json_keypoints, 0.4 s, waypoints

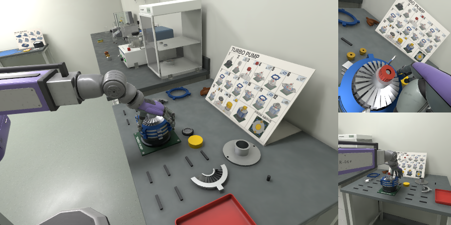R 630 -234 101, -3 5 -100, 97 -25 -4, 93, tips 15 -12 120, 22 113 115, 3 114 117, -12 107 119, -29 104 97. Base. Camera 401 -760 516, 41 73 -54, 83 -54 -11
{"arm": {"points": [633.7, -239.8, 220.5, 575.7, -219.7, 102.9, 685.0, -248.4, 98.4], "thumb": [14.6, -12.3, 120.4], "index": [21.6, 112.7, 114.9], "middle": [3.3, 113.8, 117.1], "ring": [-12.4, 106.9, 118.7], "little": [-28.8, 104.0, 96.8]}, "base": [0.0, 0.0, 0.000]}

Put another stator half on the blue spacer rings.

{"arm": {"points": [633.8, -239.8, 232.5, 575.7, -219.7, 114.9, 685.0, -248.4, 110.4], "thumb": [14.6, -16.5, 118.8], "index": [21.6, 111.2, 114.8], "middle": [4.4, 111.8, 119.0], "ring": [-12.4, 112.3, 115.5], "little": [-28.8, 107.3, 94.7]}, "base": [0.3, -0.1, 0.000]}
